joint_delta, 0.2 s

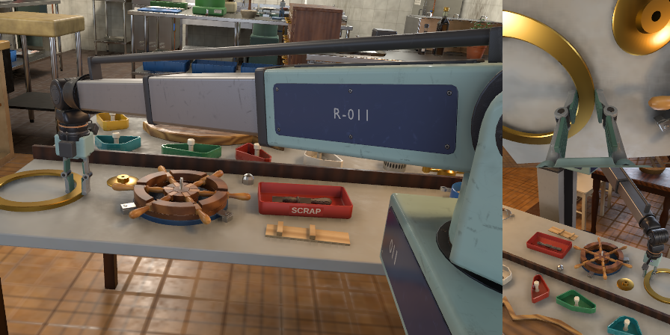R joints 42 80 247 250 0 -80 49, 751 -630 21, 0 0 -100, -100 2 0, 27. Torso joints 666. Base. Camera 288 393 500, 5 -93 -36, -100 -7 7

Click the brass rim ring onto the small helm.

R500513498498499487501484 B500500500
